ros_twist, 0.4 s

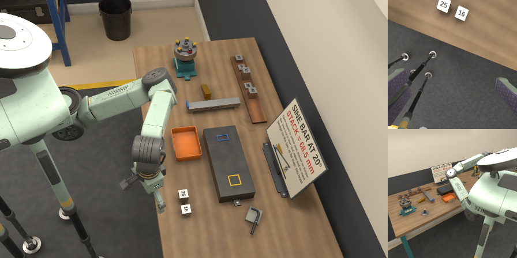R 328 -418 220, 0 0 -100, 0 -100 0, 120. Base. Camera 90 -922 1329, 35 47 -81, 84 -53 6

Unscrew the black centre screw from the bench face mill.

twist: {linear: {x: 0.000, y: 0.000, z: 0.000}, angular: {x: 0.00, y: 0.00, z: 0.00}}
gripper: {position: 0.120}
cmd_vel: {linear: {x: 0.078, y: -0.169}, angular: {z: 0.110}}
